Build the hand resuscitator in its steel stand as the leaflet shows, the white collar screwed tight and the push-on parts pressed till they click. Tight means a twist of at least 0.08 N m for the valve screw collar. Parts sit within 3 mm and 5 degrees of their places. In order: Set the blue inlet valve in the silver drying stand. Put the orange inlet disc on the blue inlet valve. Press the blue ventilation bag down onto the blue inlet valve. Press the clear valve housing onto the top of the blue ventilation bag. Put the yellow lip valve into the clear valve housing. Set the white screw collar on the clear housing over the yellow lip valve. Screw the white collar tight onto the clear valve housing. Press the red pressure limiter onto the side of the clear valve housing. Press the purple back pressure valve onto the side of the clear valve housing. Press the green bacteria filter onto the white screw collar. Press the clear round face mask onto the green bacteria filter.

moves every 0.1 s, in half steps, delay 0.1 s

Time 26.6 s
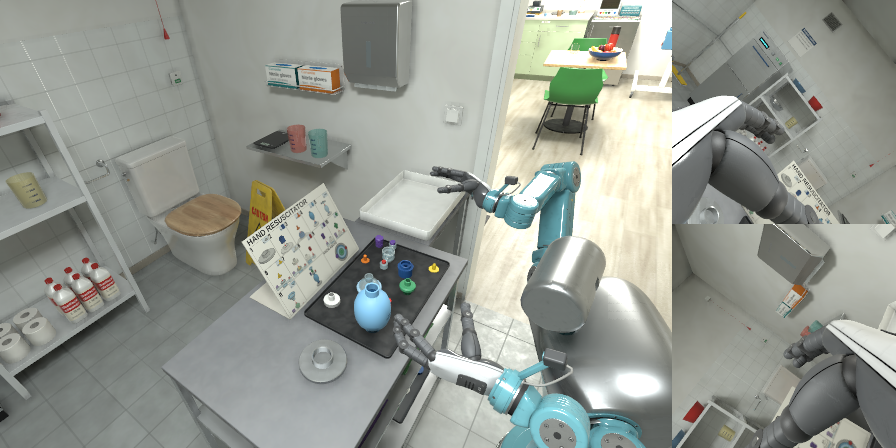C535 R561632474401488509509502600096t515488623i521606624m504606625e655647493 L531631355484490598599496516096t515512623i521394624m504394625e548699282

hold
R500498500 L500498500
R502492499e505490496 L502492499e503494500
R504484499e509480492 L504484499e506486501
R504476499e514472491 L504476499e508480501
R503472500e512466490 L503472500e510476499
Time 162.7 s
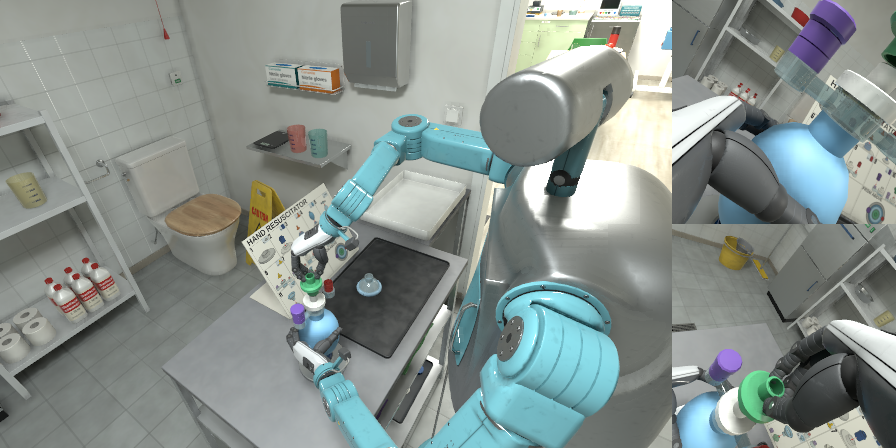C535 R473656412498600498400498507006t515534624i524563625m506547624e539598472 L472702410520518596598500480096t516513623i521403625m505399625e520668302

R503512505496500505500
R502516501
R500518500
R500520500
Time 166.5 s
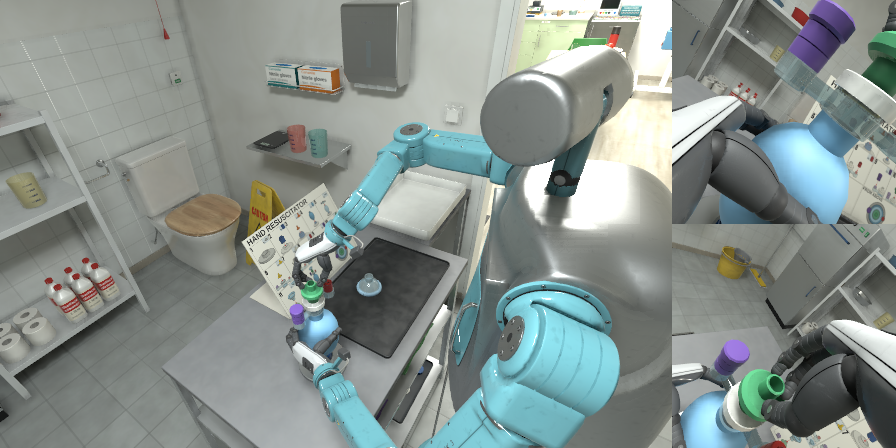C535 R474663413494600495400495507025t515528623i525574625m505560624e541605474 L472702409520518596598500480096t516513623i521402625m505398625e519667302

R500498500t500497501i500496500
R500484500t500503500i500496500
R499468502t501505500
R500464503
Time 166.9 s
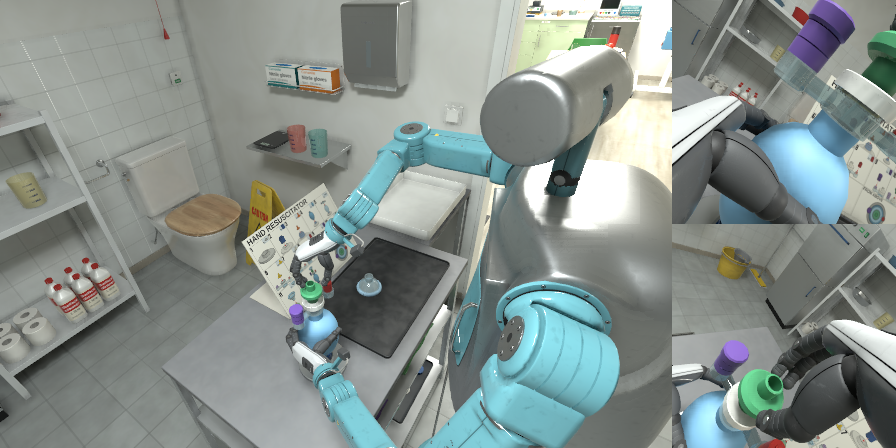C535 R474661412494600495400495507034t515521624i524571625m506569625e542604474 L472702409520518596598500480096t516513623i521402625m505398625e519667302

R502470501t500502500
R500484500
R500494500
hold
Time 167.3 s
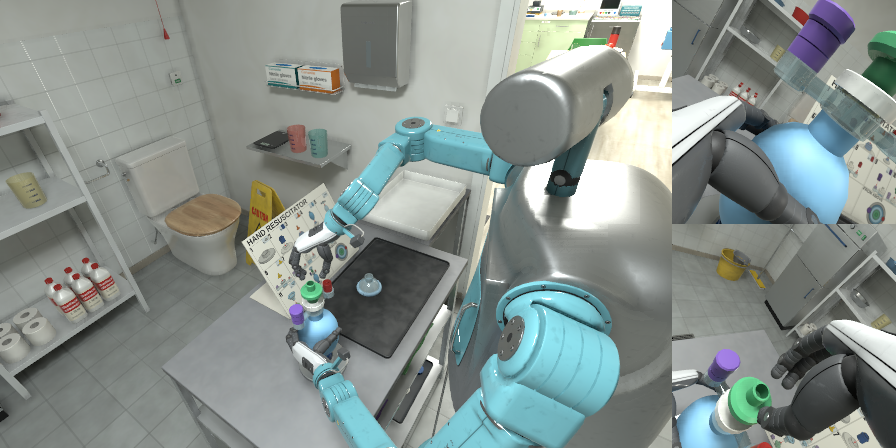C535 R474656413494600495400495507031t515524624i524570625m506569625e542601475 L472702409520518596598500480096t516513623i522402625m505398625e519667302

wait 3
R497500500
R496500499
hold
hold
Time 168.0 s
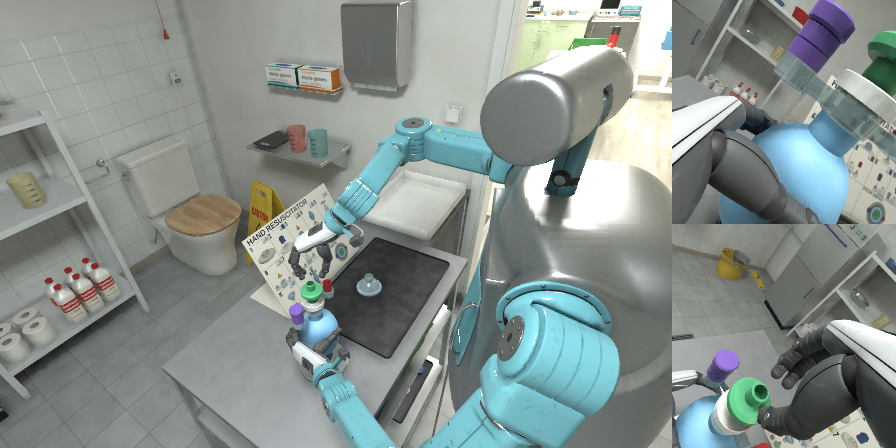C535 R474655413494600495400495507031t515524624i524570625m506569625e542601475 L472702409520518596598500480096t516513623i522402625m505398625e519667302

hold
Rt500499501i500501501
Rt500491502i499510502m499493496
Rt500479502i496523502m499478478
Rt500471499i493529498m499477463
Rt500474497i493524496m498484461
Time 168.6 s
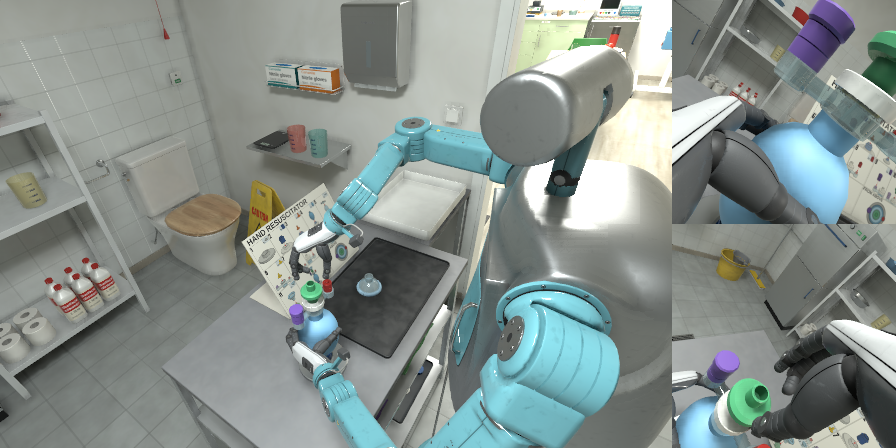C535 R474655413494600495400495507051t515504626i521592628m505548602e542601475 L472702409520518596598500480096t516513623i522402625m505398625e519667302

Rm501495473
Rt500492498
Rm501500495
Ri499500500m500500498
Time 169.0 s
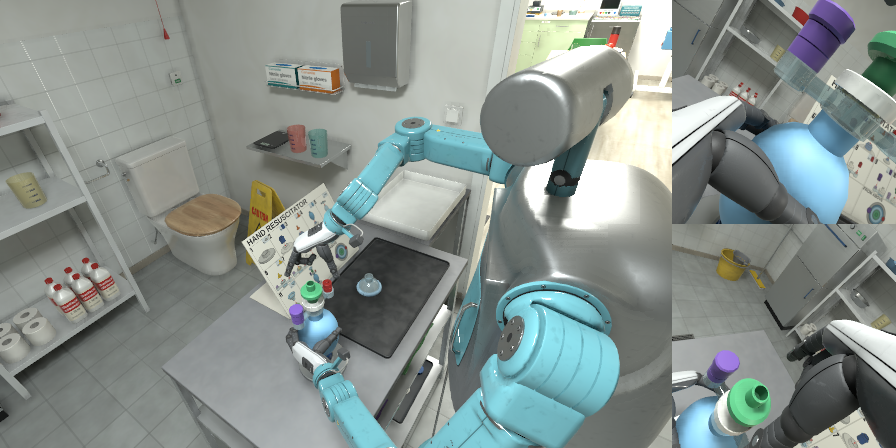C535 R474655413494600495400495507072t515488623i516606624m506543576e542601475 L472702409520518596598500480096t516513623i522402625m505398625e519667302

R508508512495504503500t500505501i499489501 Lt499483504i499513502m500508501
R522522535486508507500t500511502i499488502e541520538 Lt501500500i500501500m500501500
R535538557477512512500t500512501i500489501e572536560 Lt500501499i500499500m500499500
R545552570470516516500t500512500i500490500e599552569 Lt499501499i500499500m500498500
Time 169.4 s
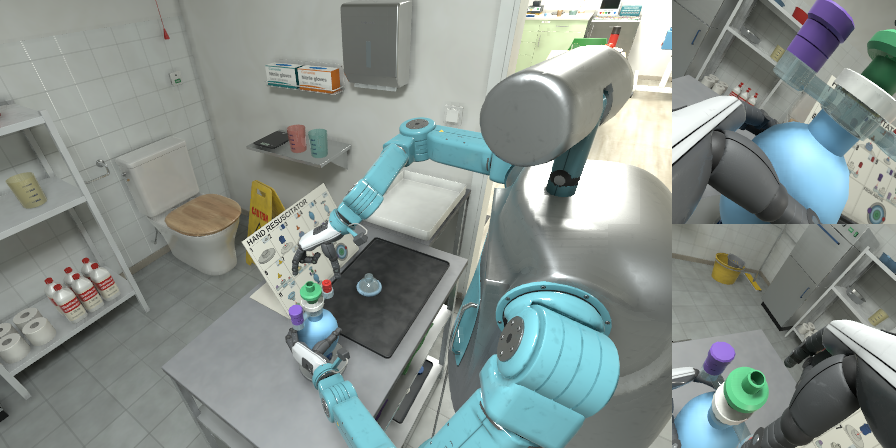C535 R476658417490599488401492512059t515496625i515595625m506543575e546603479 L471702409520518596598500480096t517515622i522401625m505398625e519667302

R551562576467520517500t500510500i500489500 Lt499501499i500498500m500498500
R551566578467520517500t500511500i500489500 Lt499502498i500498500m500497500
R551566578467518517500t500511500i500494500 Lt499508496i500489496m500490496
R551566578467518517500t500509500i500495500 Lt498512493i500483491m499485492
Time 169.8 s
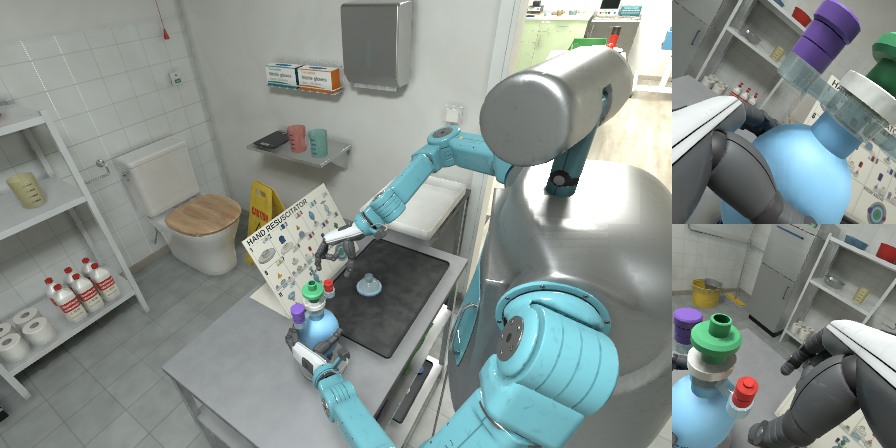C535 R488673435473590465406484530036t515511625i515581626m506543575e576618493 L471702409520518596598500480096t516519619i522396624m505392624e519667302

R552566577467520517500t500499500 Lt498509494
R551566576469520518500t501505499i501489499m500500498 Lt500503498i499492495
R546560569470518516500t500502500i500498500m501500500e587532494 L498500493t501498501
R541552559474514515500t500507499i500494499m500500499e569530488 L496500480t501498501
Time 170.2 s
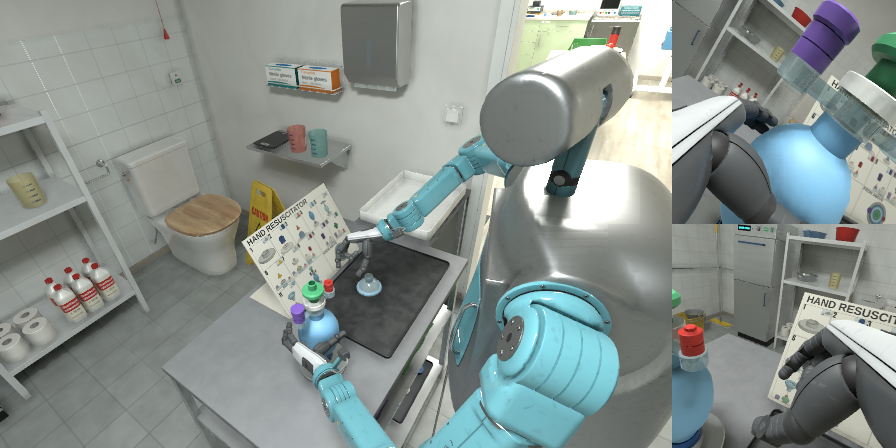C535 R498686450457576451414482547027t516516624i516574625m506543574e598626494 L471702409520518596598500480096t515526615i521382616m504380617e519667301

R535546548477512512500t499500500i499503500m500500501 L493500468
R530542542481512510500 L495500466
R524534534485510508500t500498500 L495498472
R521528528486508507500 L495498475
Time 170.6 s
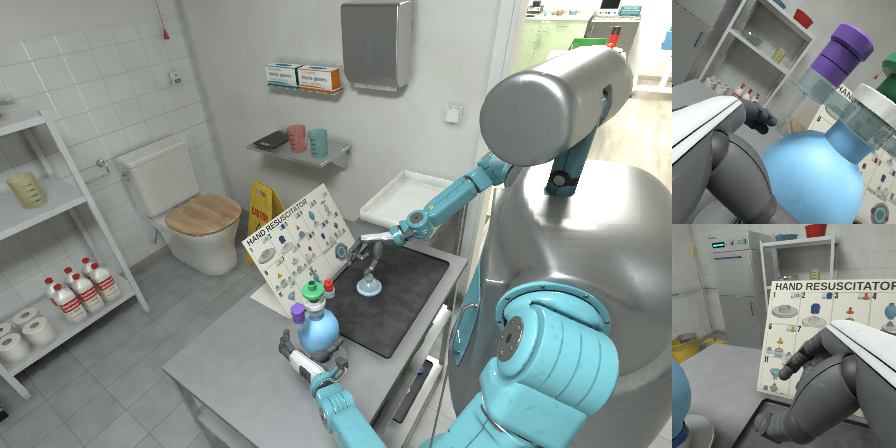C535 R503693458449565445419483555028t515517624i515576625m506543574e607632491 L470702403520518596598500480096t515525615i521382616m504380617e519666297

R514522523488506508500 L495500475
R516524527488508508500 L495498475
R524530537486510507500 L492496472
R537546555482514508500e536598375 L490494454
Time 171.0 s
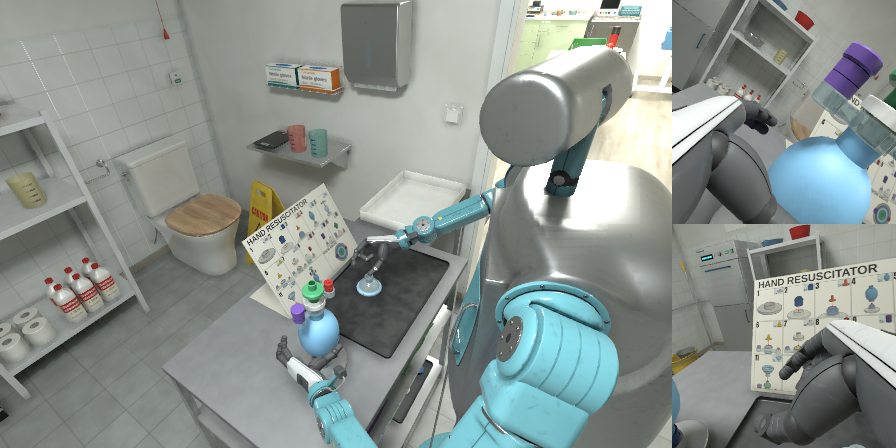C535 R508699465442556441423485562028t515517624i515576625m506543574e621652473 L469701397520518596598500480096t515525615i521382616m504380617e518664291

R545558568475518513500 L487490436
R549564572469520518500 L482484416
R549566572467520519500 L482478408
R542566568469518518500 L486480422
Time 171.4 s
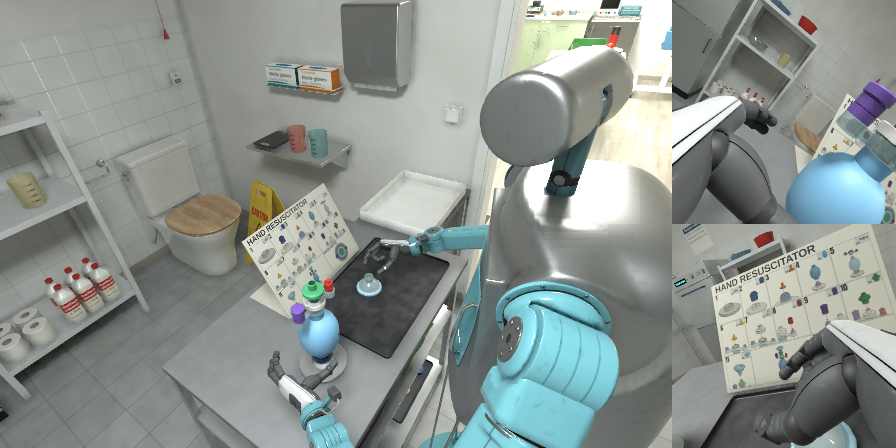C535 R518712480429536440433492574028t515517624i515576625m506543574e618666452 L466698380519518596598500480096t515525615i521382616m504380617e516657278

R534566558471518515500 L489484446
R515558537477514512500 L494490474
R498544514485510505500 L497496492
R492526501493504502500
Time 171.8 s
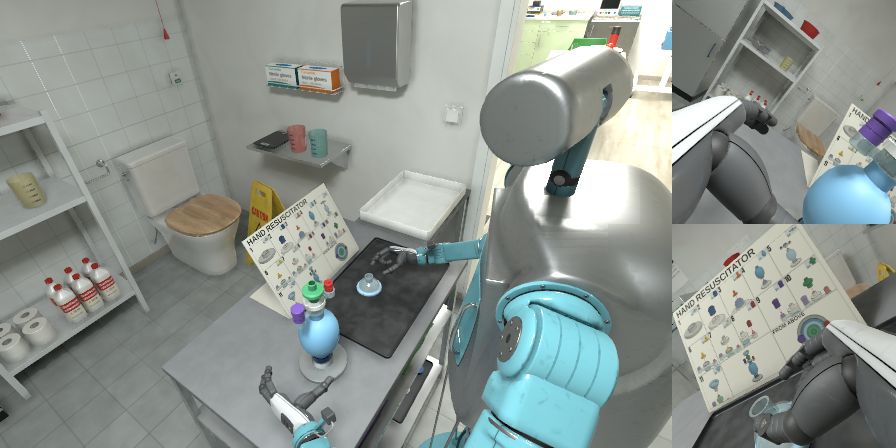C535 R521722488420519442441498581028t515517624i515576625m506543574e606669453 L464696373520518596598500480096t515525615i521382616m504380617e515653273

hold
hold
hold
hold
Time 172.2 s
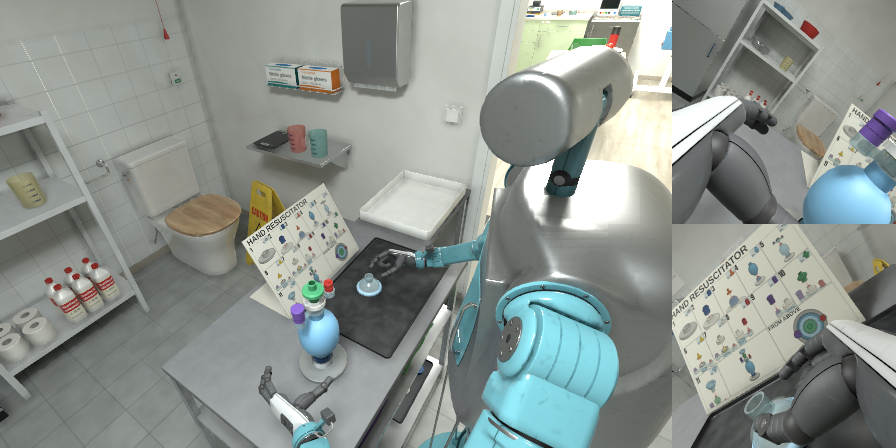C535 R520724488420517443442499581028t515517624i515576625m506543574e601669453 L464696373520518596598500480096t515525615i521382616m504380617e515653273

R490506494
R481512486t500503500i500498500
R474514481
R473514482t500507500i501494500m500500498
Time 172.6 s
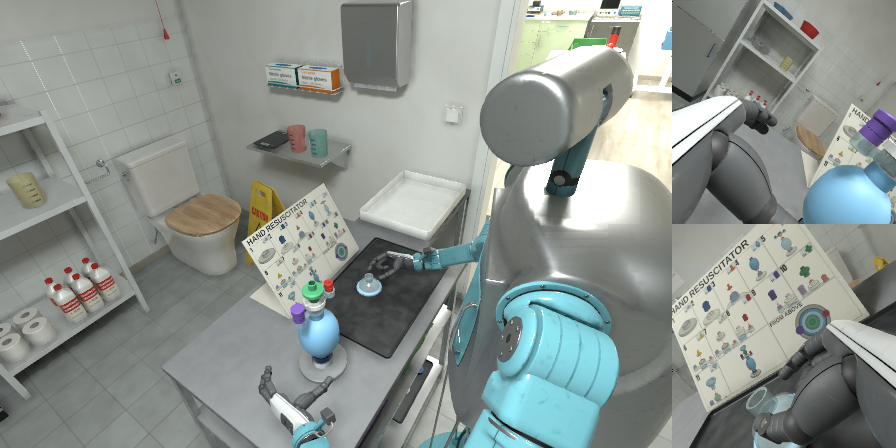C535 R518725486420518443442500581027t515518624i515576625m506543574e599669453 L464696373520518596598500480096t515525615i521382616m504380617e515653273

R476512485t500499500i500500501m500501500
R481508486t500504500i500496500m500500499
R489506491t500500501i500499500m500500501
Rt500504500i500495499
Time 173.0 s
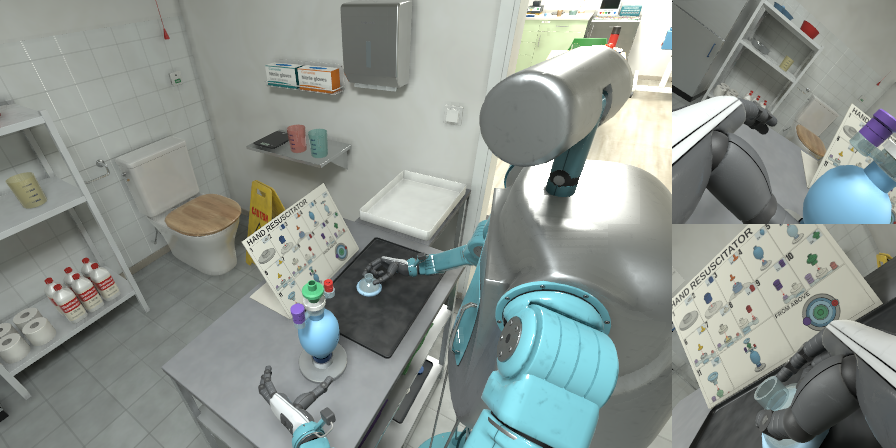C535 R513728483420518443442500581022t515521624i515572626m506544573e594670452 L464696373520518596598500480096t515525615i521382616m504380617e515653273

Rt500499500i500501500
Rt500503500i500498500
Rt500505500i500496500
hold
Rt500505500i500495500
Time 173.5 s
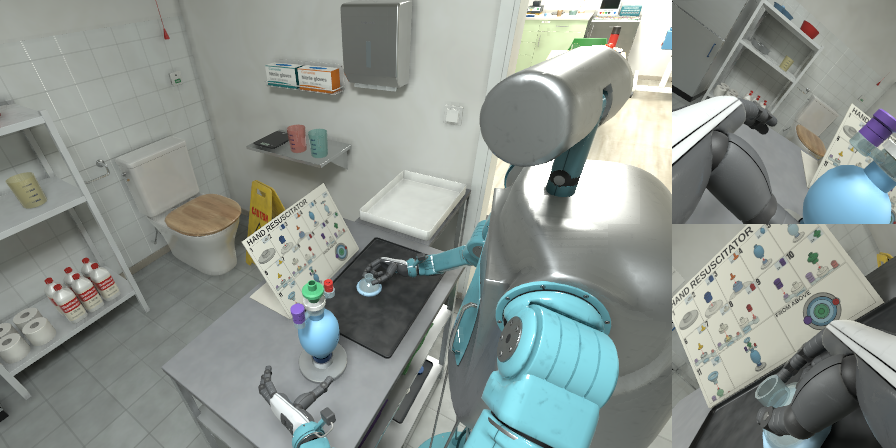C535 R513728483420518443442500581016t515526625i515569625m506543574e593670452 L464696373520518596598500480096t515525615i521382616m504380617e515653273

Rt500505500i500496500
Rt500502499i500499499
Rt500506498i501494498m500500499
Rt500510497i501490497m500500497
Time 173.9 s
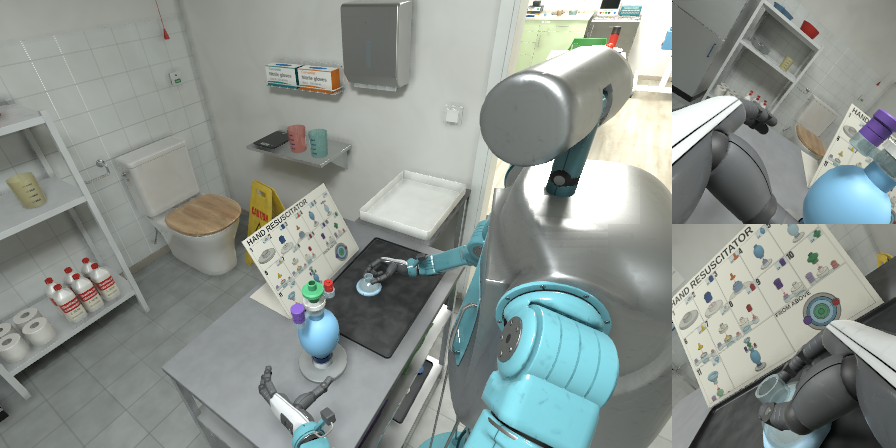C535 R513728483420518443442500581012t515528624i516567625m506544574e593670452 L464696373520518596598500480096t515525615i521382616m504380617e515653273

Rt500511497i501489497
Rm500500497
Rm500500497
Rm500500497
Rm500500497
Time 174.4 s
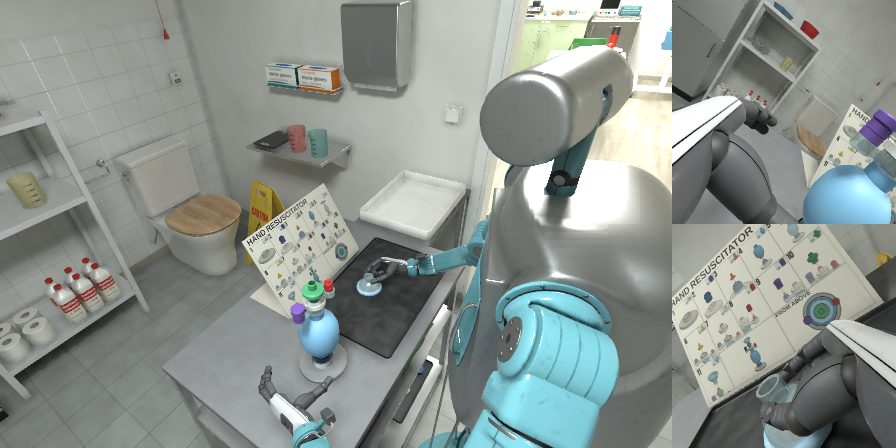C535 R513728483420518443442500581011t515529624i515566625m506544569e593670452 L464696373520518596598500480096t515525615i521382616m504380617e515653273

R500496500 L499496502t500498501i500502502m500503502
R498472499506498502500m500500497 L494478510496498502500t500492505i500508505m500509505
R495444493518494507500 L486454519493498502500t500488507i500513507m500512507
R489426480534490516500t502510498m500500497 L478430531490496505500i500513507m500512506
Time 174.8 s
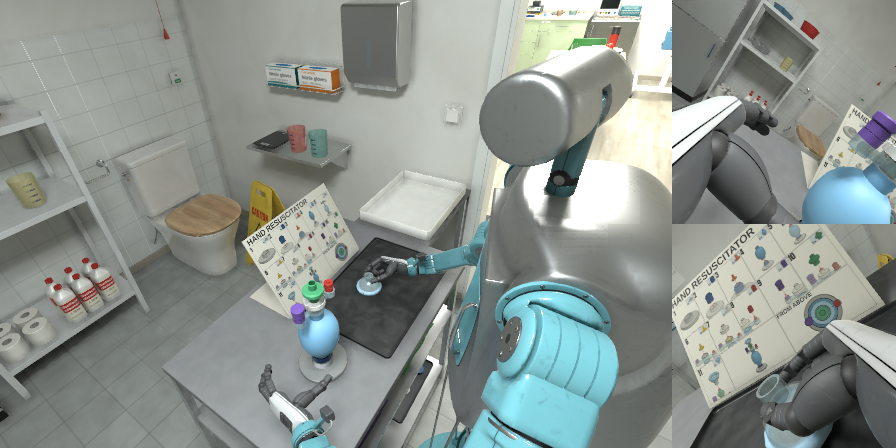C535 R513726483420518443441498581011t515529624i515566625m506544567e596670451 L463694374519519596598500481096t515523617i521384619m504384620e515653272

R482418469547488522500e533506471 L469412539488494505500t500493503i500511504m500512503
R479422463554486526500e515506471 L471404543485496505500t500493503i500510502m500511501
R479430460556484527500m500501499 L472400542483496507500t500490502i500509501m500512500
R478438458555484529500 L475398542482496508500t500491501i500511500m500512500
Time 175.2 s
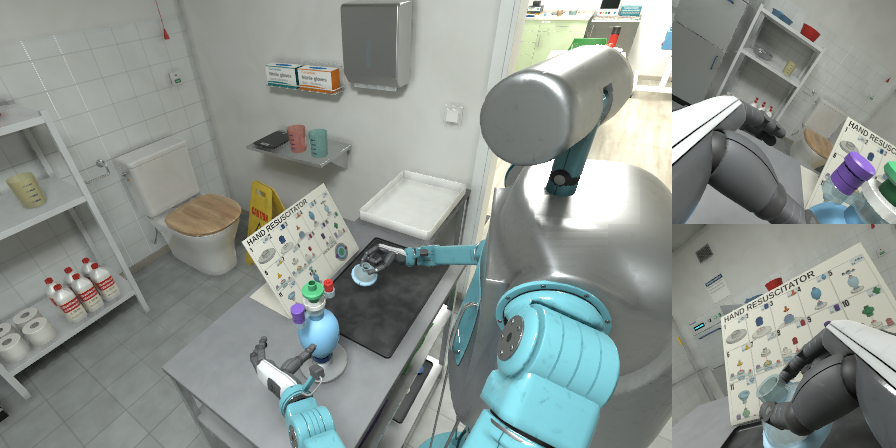C535 R510710477422526443438465570011t516529624i515566625m506544564e604672446 L458677381515528595599502483096t515511623i521401625m504400625e512651273

R477440459555484529500 L478396541479498509500t500493500i500511500m500512500
R477442459555484529500 L484392537475500508500t500491500i500511500m500511500e435452523
R477444459555484529500 L495390530472504508500t500487500i500504500m500505500
R478444458555484529500 L510392516464508511500t500488500i500504500m500504500
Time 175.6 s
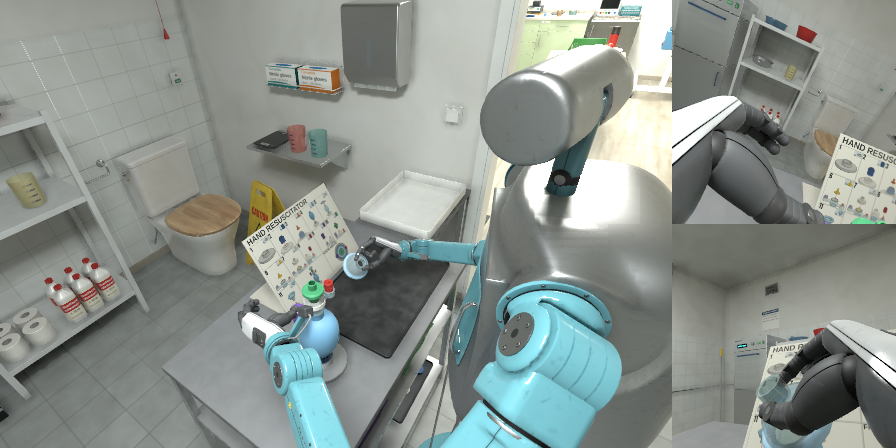C535 R504695467422534447443426536012t516529624i515566625m506545563e603672443 L453652391512545588599506484067t515498624i521416626m504416625e498641279

R478444458555484529500t500511497i502490498 L524402500459512514500t500497500i500503500
R478444458555484529500 L542436476454518516500t501488500i500512499m500507499
R478446458555486529500 L554474459454520516500t500499500i501500500m500501500
R478448455553486530500e480500501 L550504464463516513500t500487499i500506500m500503500
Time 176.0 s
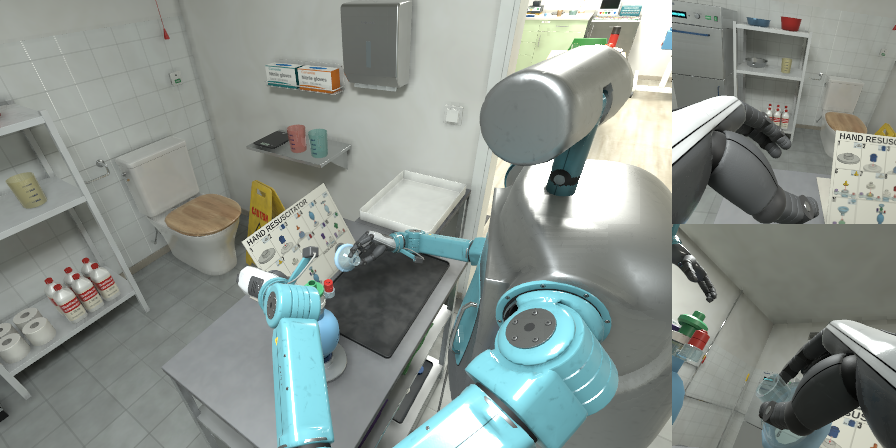C535 R500685459421537452457410501012t516529624i516566625m506545563e601672444 L458636389513568572596509474053t515489625i521421625m504420625e490629280

R477450453551486533500e473500501 L538516480474512509500t499502500i500496500m500497501
R474454454551486536500e470500501 L519514493486506504500i500497500m500498500
R474456451550486537500 L507506498t500506500
R472458447547488541500
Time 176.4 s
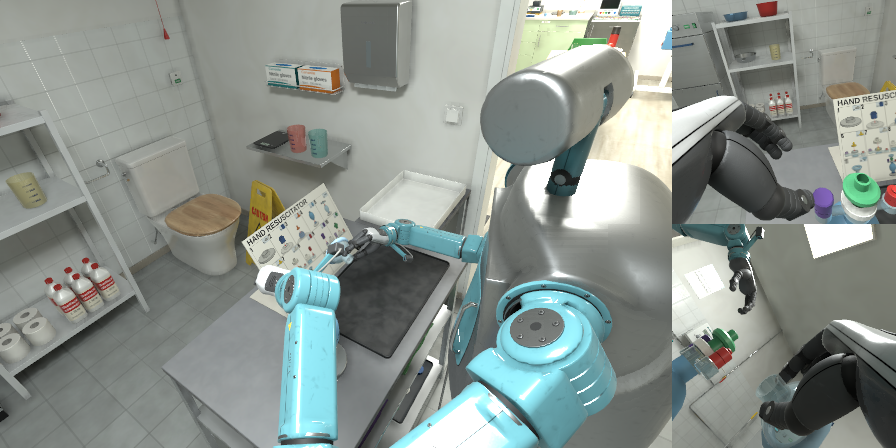C535 R495674450416535458481410461012t516529624i516566625m506545563e596672444 L466638384513582556593510464050t515485624i521421625m504420625e489624278

R472460444546488542500
R470464445544486544500e464494508
R469466444540486545500e461492514
R469470444538486548500
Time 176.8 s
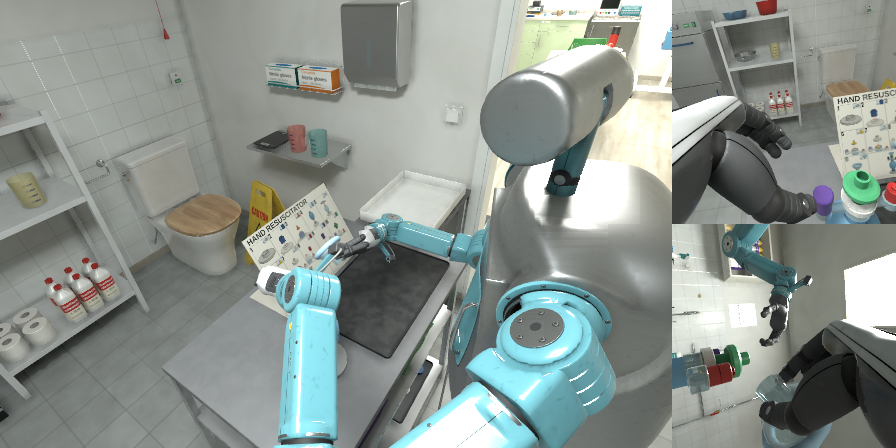C535 R488665438411522460512428432012t516529624i516566625m506545563e589672445 L466638383513582555593509464054t515488624i521419625m504419625e489624278

R469472441536486550500e454488508
R467474440536486550500e451484511
R466478442536486550500e449480517
R465482443535486551500e447478515
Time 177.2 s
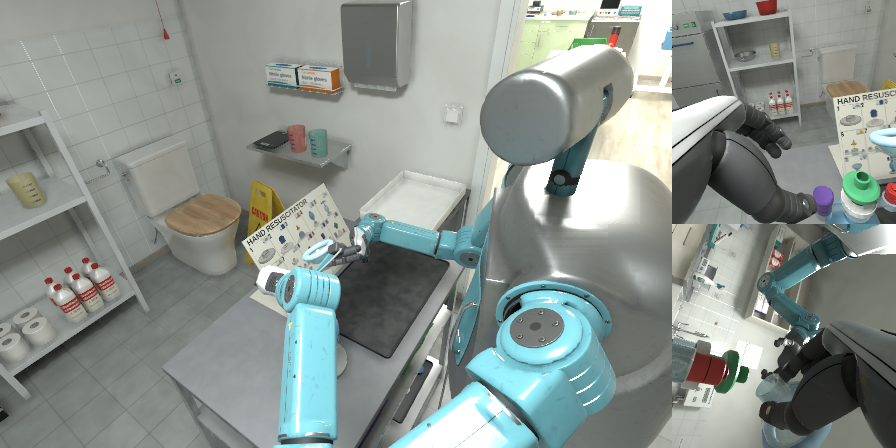C535 R481658423412499453544463418012t516529624i516566625m506545563e576668448 L466638383513582556593510464054t515488624i521419625m504419625e489624278

R466488447533486547500e447476515
R476504458527490536500e460480513
R484516473516494524500e475488508 L500500500
R494512489508496512500e487494502
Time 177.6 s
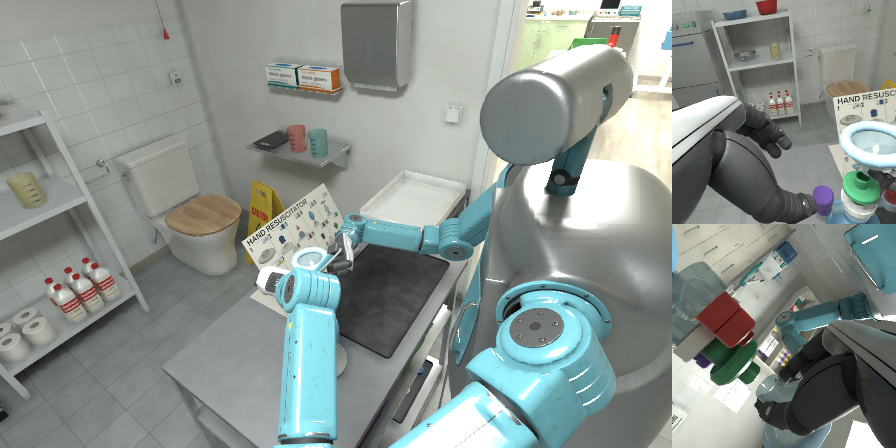C535 R475656414419484444557495418012t516529624i516566625m506545563e569665450 L466638383513582555593509464054t515488624i521419625m504419625e489624278

hold
R500500500
hold
R500502500 L500500503
R500506500 L504500520
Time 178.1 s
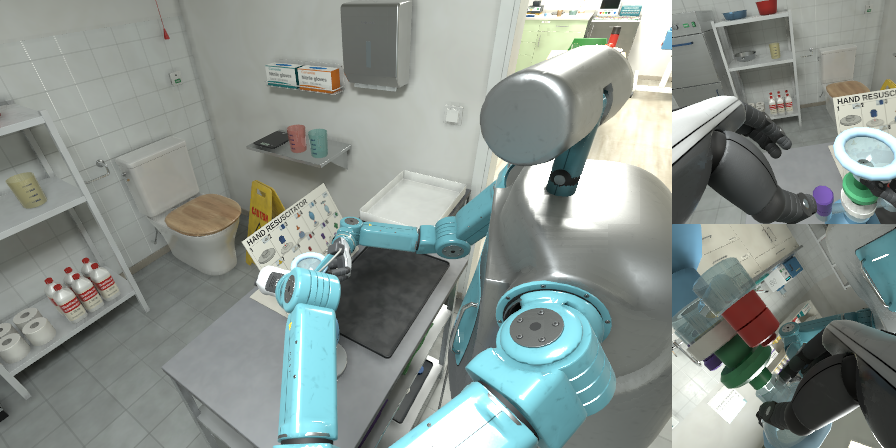C535 R474657412421482442559501419012t516529624i516566625m506545563e567664450 L466638383513582556593509464054t515488624i521419625m504419625e489624278

R498510499 L510500538
R499514502 L511500552499500502500
R499516502 L514500557
R500518500 L514502560e482506561
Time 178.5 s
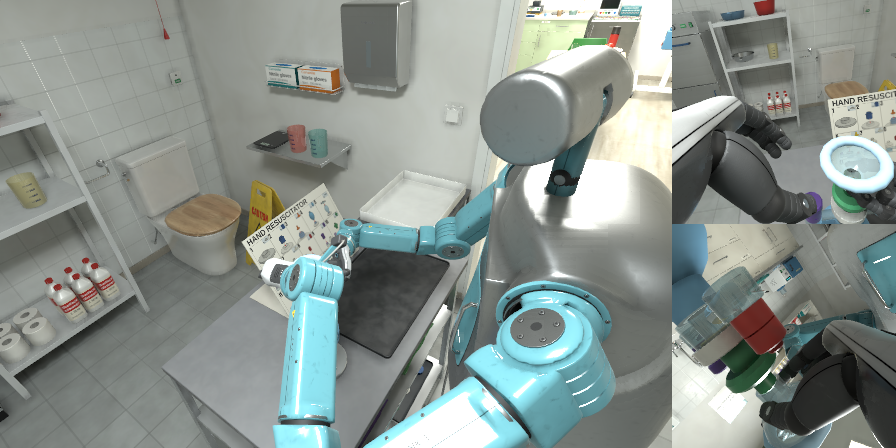C535 R474659412421482442559501419012t516529624i516566625m506545563e567664450 L468638390513582555593510464054t515488624i521419625m504419625e486626285

R501518498 L514500560
R500514500e503500505 L514500560
Re502498507 L514500557
L511500549
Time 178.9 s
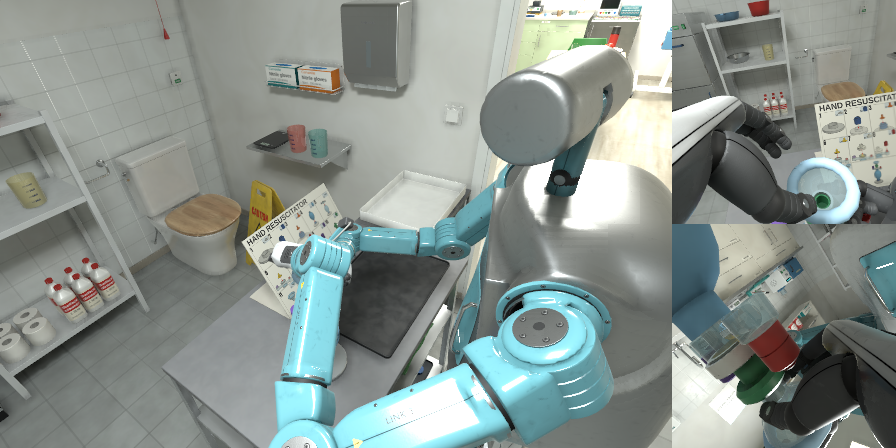C535 R474663412421482442559501419012t515529624i516566625m506545563e567664450 L471639403513582555593510463054t515488624i521419625m504419625e483628299

L510500538
L506500521
hold
hold
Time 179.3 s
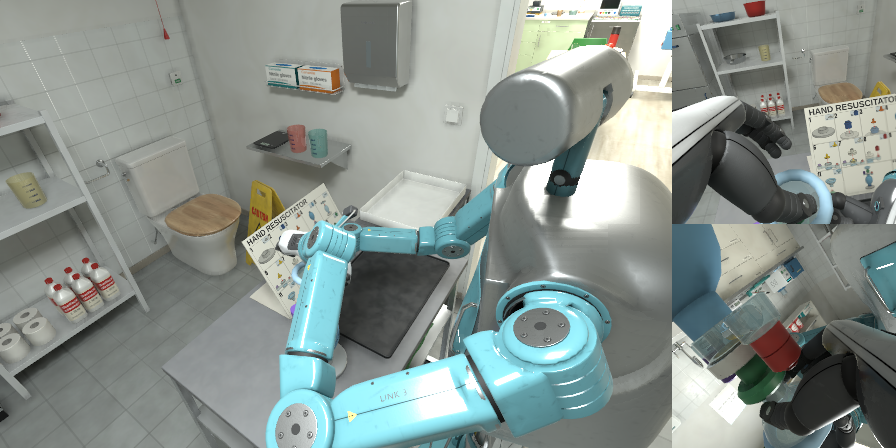C535 R474663412421482442559501419012t515529624i516566625m506545563e567664450 L473639412513583555593510464054t515488624i521419625m504419625e482628308

hold
L501516498
L501530498
L503536500
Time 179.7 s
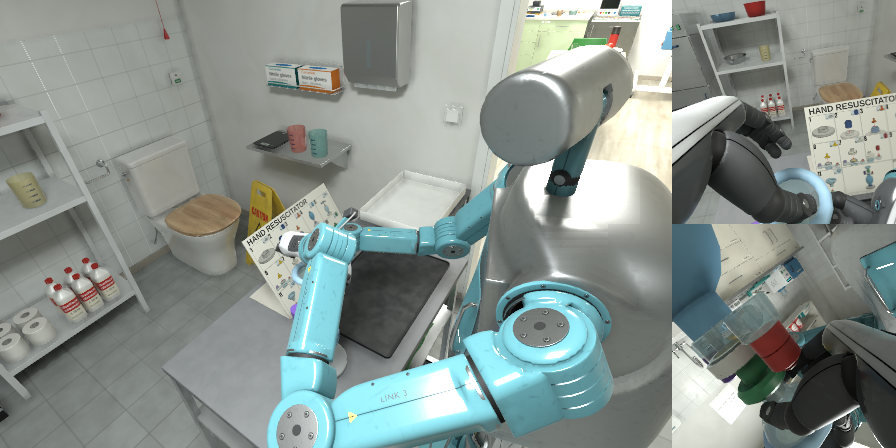C535 R474663412421482442559501419012t515529624i516566625m506545563e567664450 L473642411513582555593510463054t515488624i521419625m504419625e483630307

L500534500
L500528500
L500524500
L500522500
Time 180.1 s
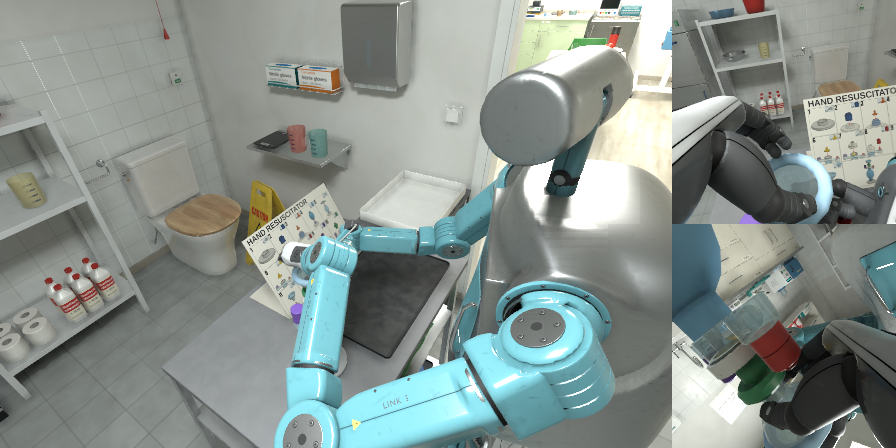C535 R474663412420482442559501419012t515529624i516566625m506545563e567664450 L473647411513582555593510464054t516488624i521419625m504419625e485633306

L500528500
L500536500498500499500t497500500
L500542500m498500501
Lt494500501
